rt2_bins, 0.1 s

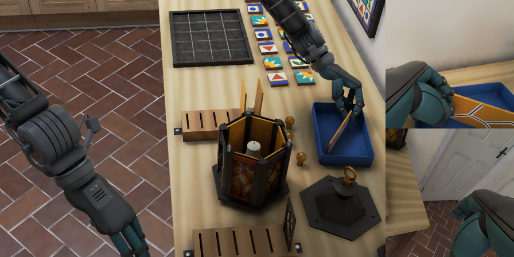R 265 -260 1005, 1 0 -100, 99 17 1, 96, tips 15 -12 123, 21 106 124, 4 106 125, -13 107 122. L 235 460 845, 47 -45 -76, -70 -72 0, 0, tips 16 -50 121, 24 -63 126, 6 -61 125, -10 -43 56. Base. Camera 733 -499 1752, -55 47 -69, 65 76 0

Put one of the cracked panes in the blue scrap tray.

0 128 128 128 128 128 128 0 128 128 128 128 128 128 128 128 128 128 128 128 128 128 126 128 128 128 255 128 128 128 128 128 128 128 128 128 128 128 128 128 128 128
